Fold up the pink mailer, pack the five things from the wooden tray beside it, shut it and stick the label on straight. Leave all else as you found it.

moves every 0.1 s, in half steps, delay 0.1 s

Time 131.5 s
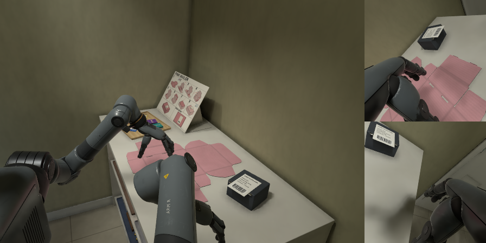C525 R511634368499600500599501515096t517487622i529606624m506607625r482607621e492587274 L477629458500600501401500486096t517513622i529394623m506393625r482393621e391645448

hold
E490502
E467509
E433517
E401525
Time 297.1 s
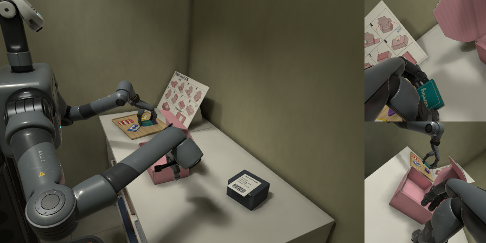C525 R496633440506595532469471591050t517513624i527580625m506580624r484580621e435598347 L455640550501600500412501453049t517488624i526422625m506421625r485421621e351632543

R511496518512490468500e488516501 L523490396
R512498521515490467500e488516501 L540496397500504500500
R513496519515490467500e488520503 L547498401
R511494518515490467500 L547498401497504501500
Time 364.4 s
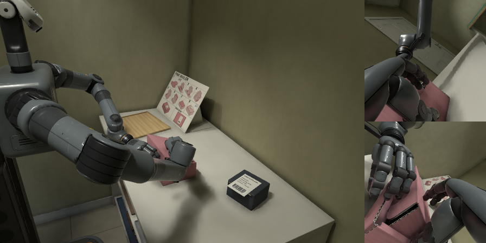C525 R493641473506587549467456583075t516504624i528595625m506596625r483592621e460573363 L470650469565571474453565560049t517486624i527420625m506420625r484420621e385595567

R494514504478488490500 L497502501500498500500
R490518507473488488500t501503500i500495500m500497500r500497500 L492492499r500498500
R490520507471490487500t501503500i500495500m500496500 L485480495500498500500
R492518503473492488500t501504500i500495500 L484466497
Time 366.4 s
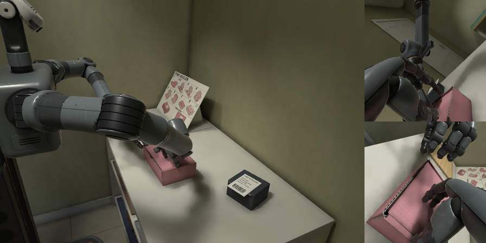C525 R492643472524597511452501588063t517506624i527586625m506586625r484586621e467553376 L463631485564572475452564560049t517486624i527420625m506420625r484420621e372573577

R521446472512516503500t500509500i499488500m500488500r501488500 L509494605507506508500e446448513
R531478461522524505500t500509500i499490500m500489500r501490500 L510496603508506510500e453454507
R542496451525528507500t500509500i500495500m500495500r500495500 L515494597508508512500
R546504446524528509500t500500499i500499500m500499500r500496500 L519496592509510515500
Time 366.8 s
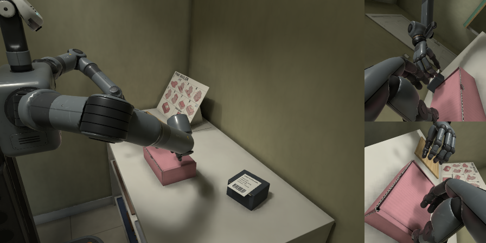C525 R499635465522595520467488594039t517518624i526573625m506573625r485573621e461554365 L465630507557578476451556567049t517486624i527420625m506420625r484420621e360565579

R544504447523528508500t501507498i500494499m500497499 L519496579507514523500e491494500
R543502449524528506500t500502500i500498500m500498500 L518492561505518528500e516490499
R543502449525528507500t500507499i500497499 L520490548504518530500e534492498
R544504447525530507500t500499501i500501501 L522488539504518530500e539490496
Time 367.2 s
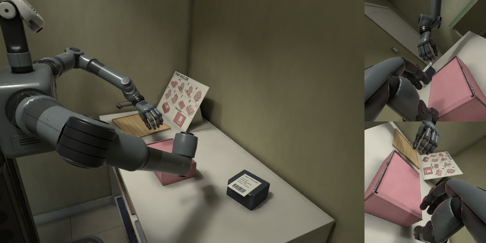C525 R508635455522592533489469594032t517522623i526570624m506571624r485571621e453561355 L468628522538589474450543575049t517486624i527420625m506420625r484420621e362564578

R544506447524530506500t500501500i500501500 L519492531506518531500
R544504447524528506500t500499501 L516490523509518528500
R543502449524528506500 L512490517515514524500
R541502448524528506500 L510490511524508520500
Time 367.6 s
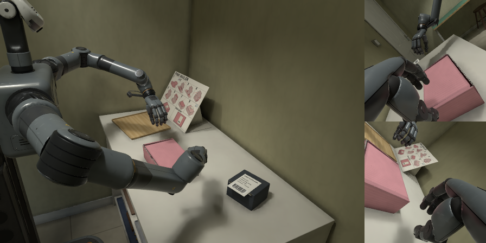C525 R518636444525586544511452587032t517522624i526571624m506571625r485571621e448565349 L471627528515596477452527584049t517486624i527420625m506420625r484420621e372561577

R541502448524528506500e482514485 L506490505529506518500
R541504448524530506500e485512489 L505488498532506517500
R542504451524530506500e489512491 L504490495532506517500
R542504451525528507500 L503492497526506514500
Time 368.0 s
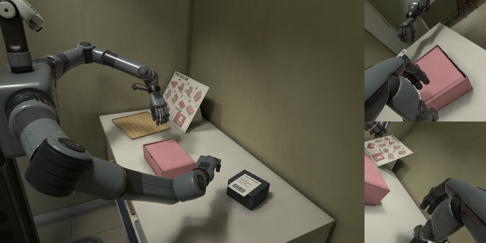C525 R528636433531579553532439572032t517522624i526571624m506571625r485571621e444568346 L472625529501600500454501589049t517486624i527420625m506420625r484420621e380555574

R542504451525528507500 L503494499515504507500
R540508455524528506500 L500500500505500502500
R540514465521526507500
R540530479515520505500
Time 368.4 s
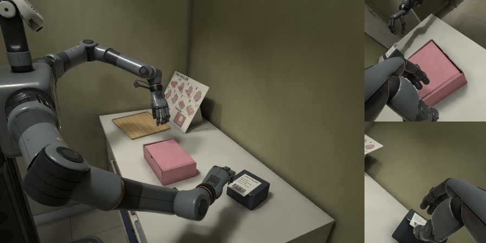C525 R537637423538571559549430552032t517522624i526571624m506571625r485571621e443573346 L472624529497600507456493589049t517486624i527420625m506420625r484420621e383553572

R539556502508510501500
R532560517
R517534512 L500500500
R503508503
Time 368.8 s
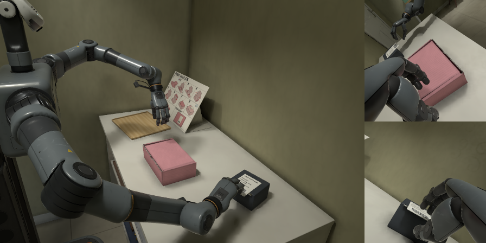C525 R544648425540569561552429547032t517522624i526571624m506571625r485571621e447584351 L472624529497600507455493589049t517486624i527420625m506420625r484420621e383553573

hold
hold
hold
hold
